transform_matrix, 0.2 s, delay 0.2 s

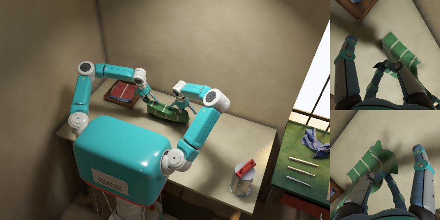R 498 -117 170, 25 -1 -97, -96 -7 -25, 0, tips 0 -4 123, 75 0 122, 0 7 123, -83 0 119. L 489 123 184, 26 -1 -97, 97 0 26, 0, tips 0 4 124, 75 0 122, 0 -4 124, -76 0 122. Base. Camera -716 -554 1460, 64 29 -71, 41 -91 0
right matrix: 0.069 -0.965 0.254 0.498 -0.997 -0.073 -0.007 -0.117 0.026 -0.253 -0.967 0.170; gripper: 0.000; thumb: 0.000 -0.004 0.123; index: 0.075 0.000 0.122; middle: 0.000 0.007 0.123; ring: -0.083 0.000 0.119
left matrix: 0.005 0.966 0.260 0.489 1.000 -0.003 -0.007 0.123 -0.006 0.260 -0.966 0.184; gripper: 0.000; thumb: 0.000 0.004 0.124; index: 0.075 0.000 0.122; middle: 0.000 -0.004 0.124; ring: -0.076 0.000 0.122
base: 0.000 0.000 0.000

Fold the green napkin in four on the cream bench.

right matrix: 0.060 -0.964 0.260 0.470 -0.998 -0.063 -0.004 -0.117 0.021 -0.259 -0.966 0.143; thumb: 0.000 0.019 0.106; index: 0.076 0.000 0.122; middle: 0.000 -0.025 0.097; ring: -0.085 0.000 0.117
left matrix: 0.006 0.966 0.259 0.458 1.000 -0.005 -0.007 0.123 -0.006 0.259 -0.966 0.154; thumb: 0.000 -0.021 0.105; middle: 0.000 0.027 0.097; ring: -0.075 0.000 0.122
